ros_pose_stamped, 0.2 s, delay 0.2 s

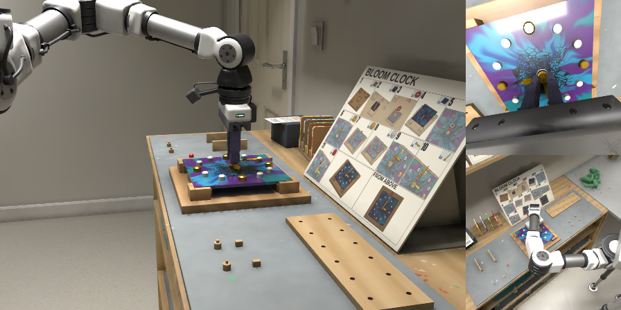R 705 -93 905, 6 8 -100, 50 86 10, 14. Base. Camera 42 -823 1182, 65 71 -27, 74 -67 0
pose: {position: {x: 0.7052, y: -0.0926, z: 0.9054}, orientation: {x: 0.261, y: 0.964, z: 0.047, w: 0.017}}
gripper: {position: 0.0141}
base: {forward: 0.0000, left: 0.0000, turn_left: 0.000}

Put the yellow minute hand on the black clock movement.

pose: {position: {x: 0.7052, y: -0.0926, z: 0.9064}, orientation: {x: 0.261, y: 0.964, z: 0.048, w: 0.017}}
gripper: {position: 0.0251}
base: {forward: 0.0000, left: -0.0001, turn_left: 0.000}
